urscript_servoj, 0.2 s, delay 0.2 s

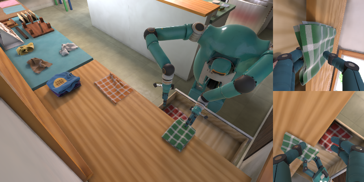R joints 79 68 -78 111 -97 66 36, 457 -208 909, 16 13 -98, -89 -40 -20, 60, tips 0 -39 146, 12 38 147, -12 38 147. L joints 98 5 -133 99 -161 79 151, 476 -18 798, 88 -10 -47, 47 -6 88, 23, tips 0 19 144, 12 -21 145, -12 -20 145. Torso joints 489. Base. Camera 1119 30 1761, -55 -39 -74, -57 82 0
servoj([1.3741, 1.1924, -1.3633, 1.9329, -1.6909, 1.1593, 0.6317]) # right
rq_move(134) # right
set_thumb([0.000, -0.039, 0.146]) # right
set_index([0.012, 0.038, 0.147]) # right
set_middle([-0.012, 0.038, 0.147]) # right
servoj([1.7126, 0.0924, -2.3188, 1.7227, -2.8165, 1.3851, 2.6368]) # left
rq_move(209) # left
set_thumb([0.000, 0.019, 0.144]) # left
set_index([0.012, -0.021, 0.145]) # left
set_middle([-0.012, -0.020, 0.145]) # left
set_torso([0.489])
set_base([0.000, 0.000, 0.0000])

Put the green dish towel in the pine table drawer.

rq_move(133) # right
servoj([1.7035, 0.0885, -2.3216, 1.7122, -2.8203, 1.3836, 2.6368]) # left
rq_move(228) # left
set_thumb([0.000, 0.014, 0.145]) # left
set_index([0.012, -0.016, 0.147]) # left
set_middle([-0.012, -0.015, 0.147]) # left
set_base([0.000, 0.000, -0.0001])
